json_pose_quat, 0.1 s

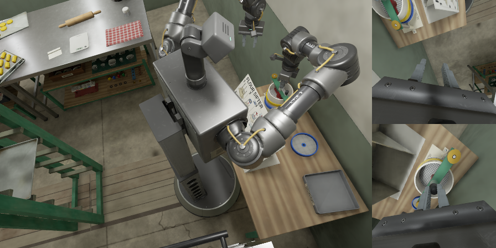R 525 12 236, 0 0 -100, 86 51 0, 17. L 478 245 347, 0 0 -100, -70 72 0, 40. Base. Camera -109 -432 1154, 10 48 -87, 87 -46 -15
{"right": {"position": [0.525, 0.012, 0.236], "rotation": [0.001, 0.497, 0.868, 0.001], "gripper": 0.017}, "left": {"position": [0.478, 0.245, 0.347], "rotation": [0.002, -0.377, 0.926, 0.000], "gripper": 0.040}, "base": [0.000, 0.000, 0.000]}

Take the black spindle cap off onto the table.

{"right": {"position": [0.525, 0.009, 0.257], "rotation": [0.001, 0.501, 0.865, 0.001], "gripper": 0.000}, "left": {"position": [0.477, 0.245, 0.347]}}
